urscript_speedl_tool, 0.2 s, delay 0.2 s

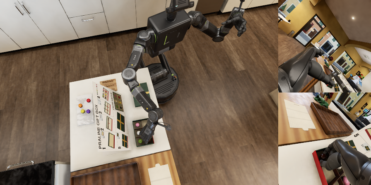R 23 1066 166, 4 99 -9, -59 -5 -80, 12, tips 16 29 125, 15 66 126, 7 45 64, -10 43 57, -22 42 52. L 543 708 779, -84 -5 -54, -53 25 81, 96, tips 15 12 123, 21 -106 124, 4 -106 125, -13 -107 122, -28 -104 102. Base. Camera 1940, -3 90 43, 100 4 0

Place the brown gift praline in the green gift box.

speedl(in_tool([0.000, 0.000, 0.000, 0.00, 0.00, 0.00]), a=5) # right
rq_move(255) # right
set_thumb([0.000, 0.000, 0.000]) # right
set_index([0.000, 0.000, 0.000]) # right
set_middle([0.000, 0.000, 0.000]) # right
set_ring([0.000, 0.000, 0.000]) # right
set_little([0.000, 0.000, 0.000]) # right
speedl(in_tool([0.000, 0.000, 0.000, 0.00, 0.00, 0.00]), a=5) # left
rq_move(0) # left
set_thumb([0.000, 0.000, 0.000]) # left
set_index([0.000, 0.000, 0.000]) # left
set_middle([0.000, 0.000, 0.000]) # left
set_ring([0.000, 0.000, 0.000]) # left
set_little([0.000, 0.000, 0.000]) # left
set_base([0.000, 0.000, 0.00])
